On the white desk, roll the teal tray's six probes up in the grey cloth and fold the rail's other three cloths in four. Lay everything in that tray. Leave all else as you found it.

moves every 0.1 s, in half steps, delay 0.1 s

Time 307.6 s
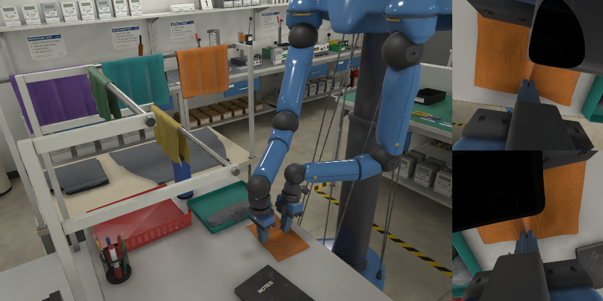C526 R524703480508600504552500414004e552618546 L545703492486599492449500586002e632637504

R500480500 L500480500501500498500
R500482500 L500480500
R500482500502500501500 L500482500
R500482500 L500482500
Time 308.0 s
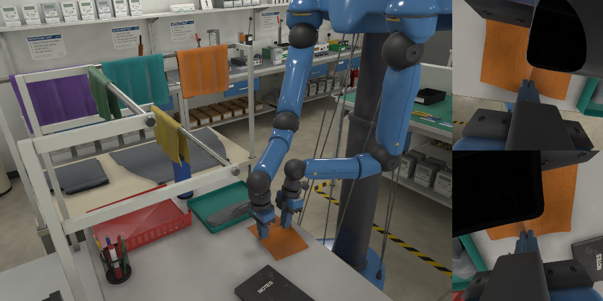C526 R524699480507600504552500414004e552619547 L545699492487599492449500586002e632637504

R500482500 L500484500
R500488500 L500490500
hold
hold
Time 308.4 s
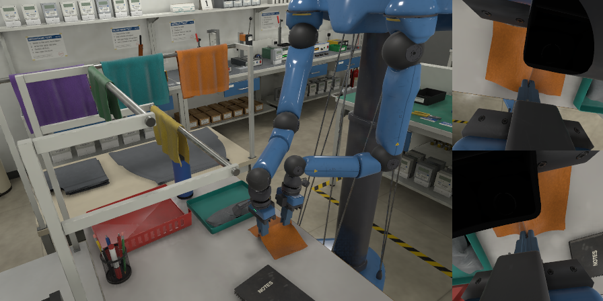C526 R524696480507600505552501414004e553620548 L545696492487599492449500586002e632637504

hold
R500488500 L500488500
R500476500 L500476500
R502474501 L502472501
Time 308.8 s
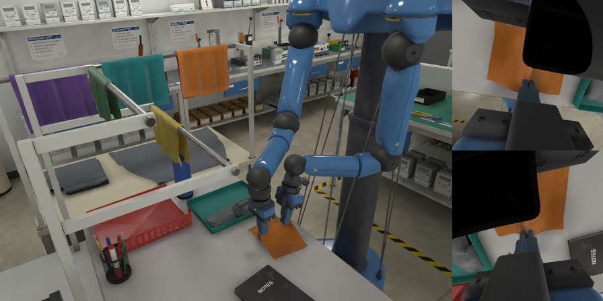C526 R524694480507600505552500414004e553620548 L545694492487599492449500586002e632637504

R500474500 L502474501
R500474500 L500474500
R500474500 L500474500
R500476500 L500476500
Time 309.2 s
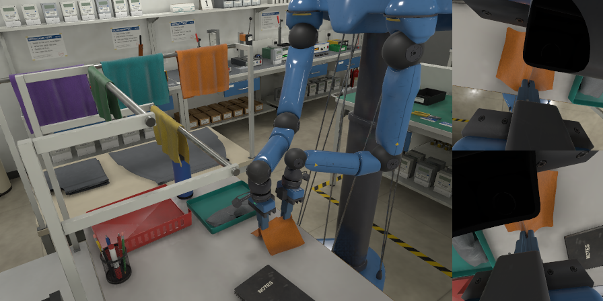C526 R524688480507600505552500414004e553621549 L545688492487599492449500586002e632637504

R500476500 L500476500
R500476500 L500476500
R500476500 L500476500
R500478500 L500478500
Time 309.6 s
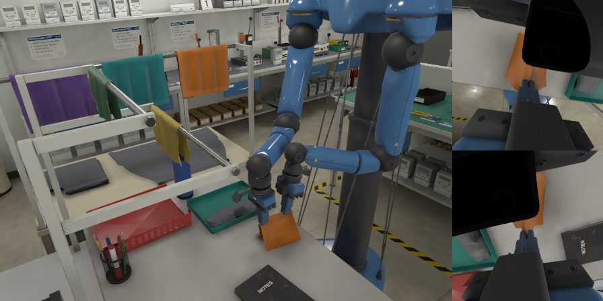C526 R524683480507600505552500414004e554621549 L545683492487599492449500586002e631637503

R499478502 L500478500
R498478504499504497500 L497476501498502499500
R496478505497506496500 L497476501496506498500
R491476505495510497500 L496476498493510497500
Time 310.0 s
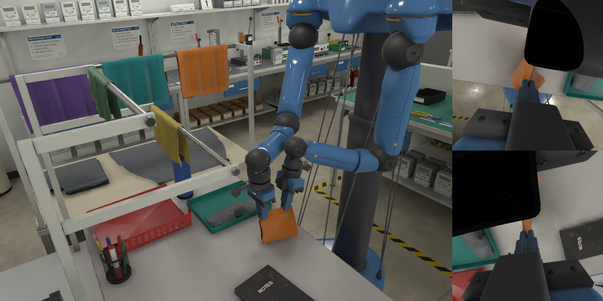C526 R524678480508600504550499413004e553621550 L545678492487599492450501586002e630637503

R488474507493516497500 L495476497492516494500
R485474513489522495500 L490476498490520493500
R482478516487524494500 L488476497489524495500
R481480517486524496500 L488480497486526496500
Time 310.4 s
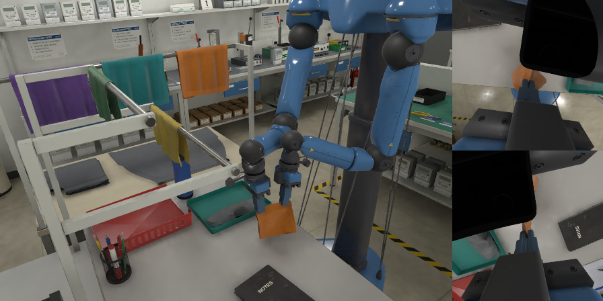C526 R521673482511599496538492408004e552623554 L543673491490599487461508592002e626637503

R481482517486526496500 L488482497486526496500
R481486517488526497500 L486486498486526496500
R481490517488526497500 L484490497487526498500
R478492518487526498500 L483492499487524498500
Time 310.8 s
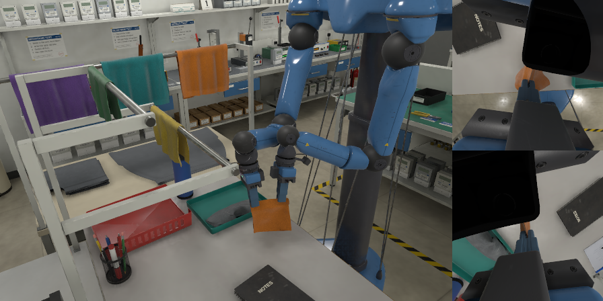C526 R516669486512598484520482404004e552627560 L540669491489597479481519596002e623637503

R476496522489524499500 L481494502487524498500
R477496525489524499500 L478496505487526498500
R474496527487526500500 L475496506489526499500
R472496531487526500500 L472496509488526501500
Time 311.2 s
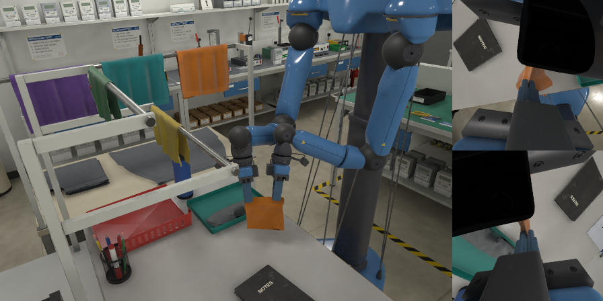C526 R511668491509596473501473404004e553630567 L535668491485595472500528596002e620637504

R470496535488528501500 L468496511488526501500
R468496536488528501500 L465498512488528503500
R468498536489528504500 L464498511488528503500
R468498536489528504500 L462498515488528503500
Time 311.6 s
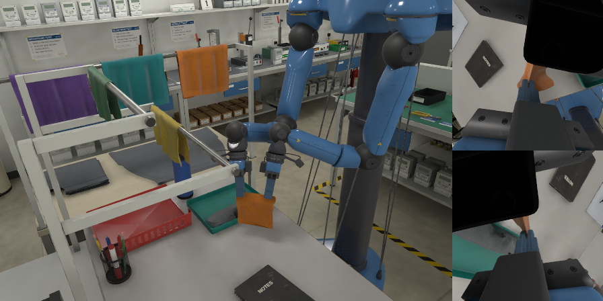C526 R504667498502593463481464409004e556633576 L528668493478592468519537591002e618636505

R467498537489528504500 L461496517489528504500
R467498537489526504500 L461496517489528504500
R467500537488526506500 L459498516489526504500
R468500536490526506500 L459500516490524506500
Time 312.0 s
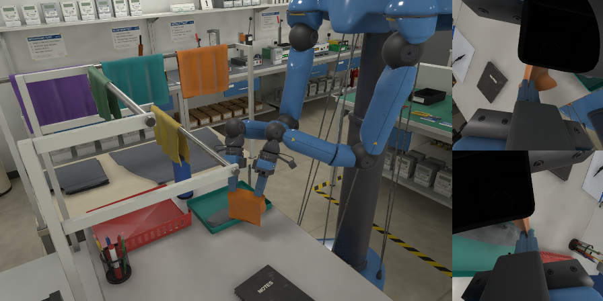C526 R497667506491589456465456418004e560635583 L519667497469589465536545582002e614636506

R468498536490524506500 L459500516490524506500
R468498536490524506500 L458500518491524505500
R468500536493524506500 L456500519493522506500
R465500536493522506500 L455500521492524507500
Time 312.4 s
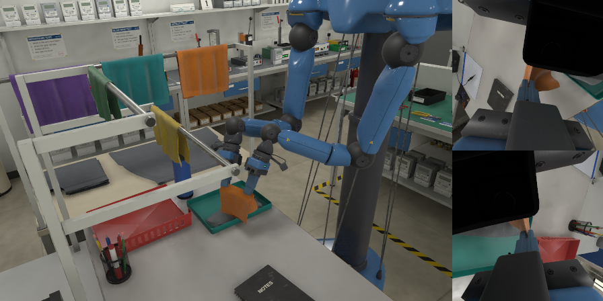C526 R490667514478585452452448429004e565636588 L510667501459585466548552571002e611635507

R462502537492524507500 L452500522492524507500
R462502537492524507500 L451500523492524507500
R462500537492524507500 L449500522492524507500
R464502538494522508500 L449502522493522506500
